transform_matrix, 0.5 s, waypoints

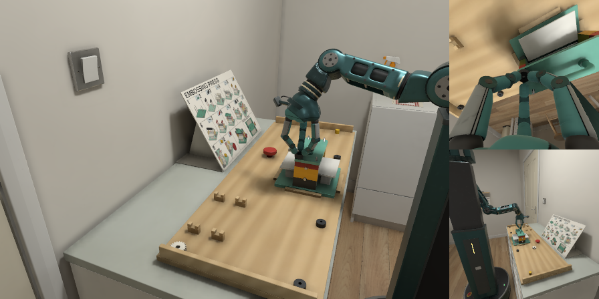R 23 -456 149, -1 1 -100, -58 82 1, 15, tips 0 -15 153, 14 8 153, -14 8 153. Base. Camera 865 -305 528, -83 -38 -42, -41 91 -1
matrix: -0.816 -0.578 -0.009 0.023 -0.578 0.816 0.009 -0.456 0.002 0.012 -1.000 0.149; gripper: 0.015; thumb: 0.000 -0.015 0.153; index: 0.014 0.008 0.153; middle: -0.014 0.008 0.153
base: 0.000 0.000 0.000

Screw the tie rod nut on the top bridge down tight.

matrix: 0.155 -0.988 -0.004 0.023 -0.988 -0.155 0.001 -0.457 -0.002 0.003 -1.000 0.149; thumb: 0.000 -0.016 0.153
